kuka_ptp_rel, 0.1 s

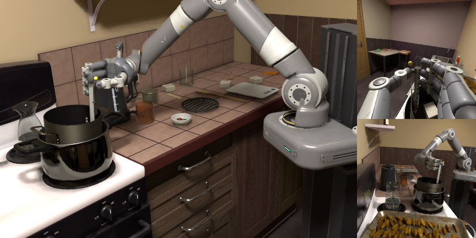R joints 47 38 8 95 54 106 -80, 681 -179 1223, 66 75 1, 75 -66 8, 18, tips 0 -23 175, 30 18 178, 0 19 178, -30 19 178. Torso joints 784. Base. Camera 776 1063 1575, -26 -89 -37, -96 29 -5

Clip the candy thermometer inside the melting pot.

PTP_REL {A1 0.06, A2 0.04, A3 0.09, A4 0.55, A5 0.04, A6 -0.11, A7 -0.53}
GRIP(3.2)
